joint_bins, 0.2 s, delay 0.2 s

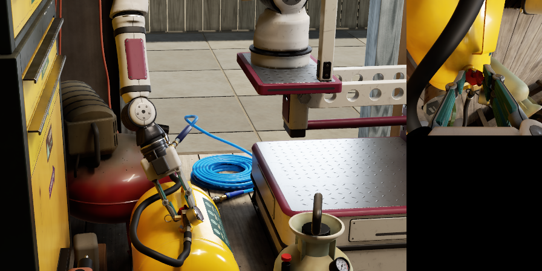R joints -11 77 29 101 -1 20 -64, 667 348 305, -39 34 -86, -91 -1 41, 33. Torso joints 67. Camera 782 1772 1015, -11 -93 -34, -99 11 0

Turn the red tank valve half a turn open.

110 118 115 148 129 86 133 51 128
